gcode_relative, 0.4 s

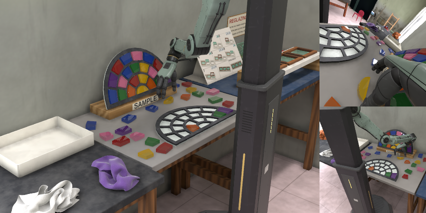R 481 -268 58, -1 0 -100, 5 100 0, 107, tips 19 -7 149, 31 119 150, 8 120 150, -13 48 79. Base. Camera -677 1703 927, 48 -79 -39, -85 -53 1

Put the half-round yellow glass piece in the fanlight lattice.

G91 G1 X3.9 Y0.3 Z-4.0 A0.2 B0.1 C1.1 S107.1
